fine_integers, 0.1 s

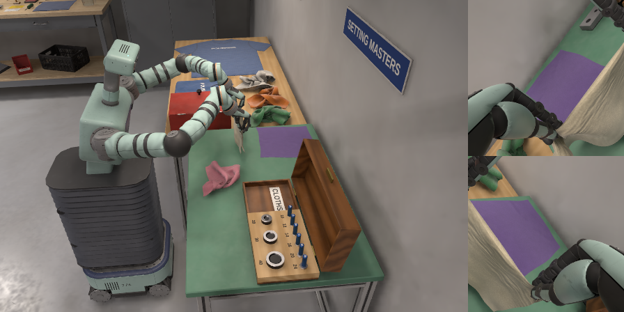R 629 -97 1005, 0 0 -100, 98 19 0, 0, tips 12 34 105, 17 43 106, 3 42 105. L 626 65 1004, -1 0 -100, -99 16 1, 0, tips 11 -39 105, 22 -41 105, 2 -37 105. Base. Camera 482 -1397 1847, 7 80 -60, 100 -10 -2
62868,-9743,100488,20025,24174,-67,0,1201,3402,10517,1675,4291,10568,305,4151,10532,62574,6546,100412,20313,-23883,-168,0,1079,-3915,10454,2185,-4121,10530,243,-3718,10511,0,0,0

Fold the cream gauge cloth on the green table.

62993,-9836,100639,20011,24160,-45,0,1409,5125,9828,1636,3255,10162,365,3687,10319,62690,6514,100508,20332,-23906,-137,0,1451,-5539,9889,1601,-2952,9993,357,-3316,10302,-4,6,0
